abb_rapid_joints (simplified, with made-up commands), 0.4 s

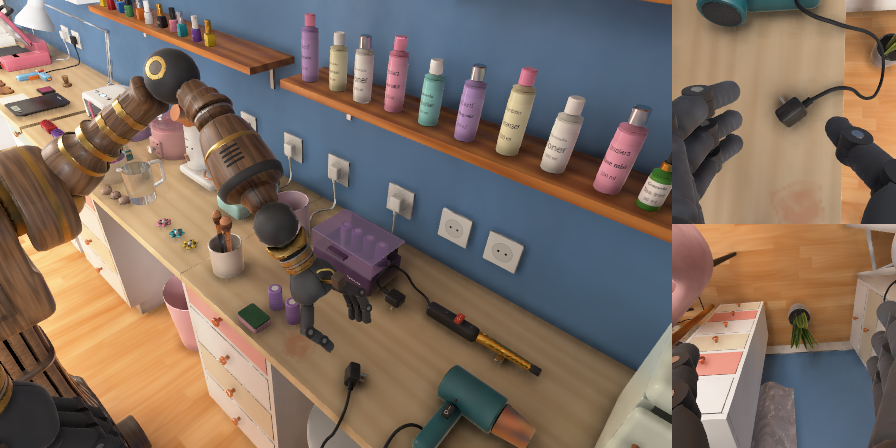R joints 111 -22 5 9 -114 -66, 665 29 319, 0 0 -100, 0 100 0, 126, tips 0 -75 145, 23 74 147, 0 74 147, -23 74 147. L joints -28 139 99 -76 26 -63, 650 495 152, 56 16 -81, -2 -98 -20, 62, tips 0 41 144, 23 -40 147, 0 -39 147, -23 -40 147. Torso joints 559. Camera 1001 77 798, -54 60 -60, 73 69 3
T_ROB_R: MoveAbsJ [111.3,-22.2,4.5,8.6,-114.1,-65.6], v10, fine, tool0;
T_ROB_R: g_MoveTo 126.1;
T_ROB_R: Set_thumb [0.0,-75.3,145.1];
T_ROB_R: Set_index [23.0,73.6,146.7];
T_ROB_R: Set_middle [0.0,73.6,146.7];
T_ROB_R: Set_ring [-23.0,73.6,146.7];
T_ROB_L: MoveAbsJ [-27.9,139.0,98.8,-76.1,25.7,-62.6], v10, fine, tool0;
T_ROB_L: g_MoveTo 62.4;
T_ROB_L: Set_thumb [0.0,40.9,144.5];
T_ROB_L: Set_index [23.0,-39.9,146.7];
T_ROB_L: Set_middle [0.0,-39.2,146.5];
T_ROB_L: Set_ring [-23.0,-39.6,146.7];
Set_torso [559.2];

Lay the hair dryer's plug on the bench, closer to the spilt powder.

T_ROB_R: MoveAbsJ [110.3,-22.3,6.4,8.3,-115.0,-65.4], v20, fine, tool0;
T_ROB_L: MoveAbsJ [-28.0,139.0,98.6,-75.8,25.7,-62.9], v10, fine, tool0;
T_ROB_L: g_MoveTo 63.5;
T_ROB_L: Set_thumb [0.0,41.7,144.3];
T_ROB_L: Set_index [23.0,-40.1,146.7];
T_ROB_L: Set_middle [0.0,-40.2,146.5];
T_ROB_L: Set_ring [-23.0,-39.3,146.4];
